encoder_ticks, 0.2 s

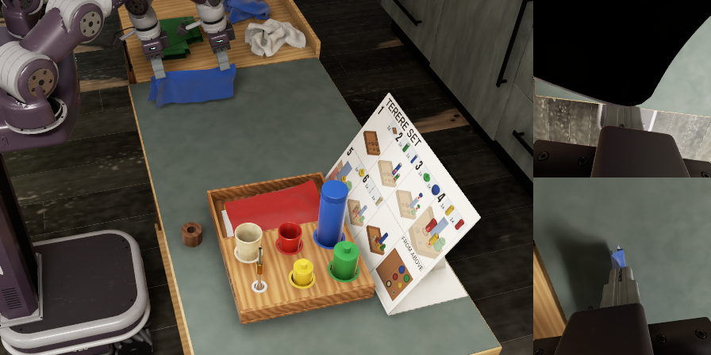R joints -36 65 1 61 -8 45 41, 540 127 147, 18 0 -98, 0 -100 0, 2. L joints -13 -4 64 99 -5 13 18, 360 125 148, 14 -1 -99, -1 -100 1, 2. Torso joints 721. Base. Camera 232 -1383 1158, 20 70 -68, 96 -26 2
1643,2785,2060,2742,1954,2561,2517,2,1899,2003,2772,3175,1989,2198,2248,2,721,0,0,2048

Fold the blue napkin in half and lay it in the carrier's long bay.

1670,2745,2073,2785,1945,2542,2497,0,1860,2010,2750,3165,2055,2212,2226,0,721,0,0,2048
